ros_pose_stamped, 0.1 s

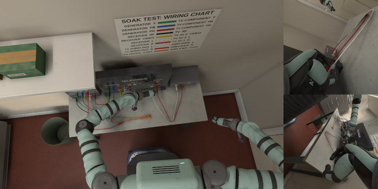R 343 -401 124, 39 -12 -91, 28 96 0, 8, tips 15 25 90, 15 55 92, 5 37 62. L 563 -47 65, 37 -35 -86, 0 93 -37, 2, tips 14 -28 90, 15 -48 92, 5 -38 53. Base. Camera 226 63 1218, 28 -3 -96, -11 -99 0
right_pose: {position: {x: 0.3435, y: -0.4013, z: 0.1237}, orientation: {x: 0.140, y: 0.968, z: -0.031, w: 0.208}}
right_gripper: {position: 0.0081}
right_thumb: {thumb_x: 0.0152, thumb_y: 0.0249, thumb_z: 0.0902}
right_index: {index_x: 0.0151, index_y: 0.0545, index_z: 0.0918}
right_middle: {middle_x: 0.0055, middle_y: 0.0367, middle_z: 0.0622}
left_pose: {position: {x: 0.5625, y: -0.0471, z: 0.0647}, orientation: {x: -0.035, y: 0.964, z: -0.187, w: 0.187}}
left_gripper: {position: 0.0022}
left_thumb: {thumb_x: 0.0144, thumb_y: -0.0281, thumb_z: 0.0904}
left_index: {index_x: 0.0154, index_y: -0.0480, index_z: 0.0916}
left_middle: {middle_x: 0.0054, middle_y: -0.0379, middle_z: 0.0530}
base: {forward: 0.0000, left: 0.0000, turn_left: 0.000}

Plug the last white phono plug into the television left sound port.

right_pose: {position: {x: 0.3434, y: -0.4012, z: 0.1237}, orientation: {x: 0.140, y: 0.968, z: -0.031, w: 0.208}}
right_thumb: {thumb_x: 0.0151, thumb_y: 0.0250, thumb_z: 0.0902}
right_middle: {middle_x: 0.0055, middle_y: 0.0367, middle_z: 0.0623}
left_pose: {position: {x: 0.5639, y: -0.0478, z: 0.0639}, orientation: {x: -0.035, y: 0.964, z: -0.187, w: 0.187}}
left_gripper: {position: 0.0000}
left_thumb: {thumb_x: 0.0146, thumb_y: -0.0318, thumb_z: 0.0891}
left_index: {index_x: 0.0161, index_y: -0.0440, index_z: 0.0896}
left_middle: {middle_x: 0.0054, middle_y: -0.0379, middle_z: 0.0539}
